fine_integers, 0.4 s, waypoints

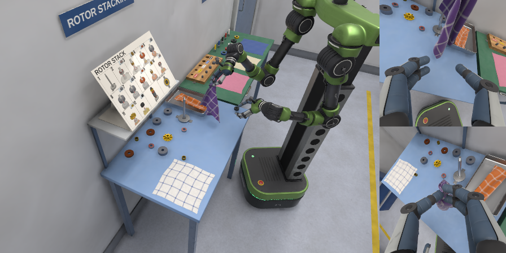R 586 -11 300, 62 24 -75, 16 -97 -17, 0, tips 0 -6 142, 12 7 145, -12 7 144. L 432 86 182, 71 -40 -58, -34 -91 21, 50, tips 0 34 146, 12 -33 147, -12 -33 147. Base. Camera 815 1207 1153, -6 -71 -70, -100 6 2
58590,-1132,29996,-27437,-1408,-9980,0,0,-632,14185,1151,739,14451,-1152,666,14448,43175,8639,18236,24940,-3141,12070,4980,0,3407,14560,1151,-3290,14652,-1151,-3278,14698,0,0,0

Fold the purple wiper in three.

58813,-744,29996,-27487,-1431,-9767,0,0,1137,13195,1152,-621,13793,-1151,-805,13734,43187,8838,18236,24936,-3139,12072,5092,0,3493,14574,1151,-3357,14665,-1152,-3352,14709,-2,-13,2
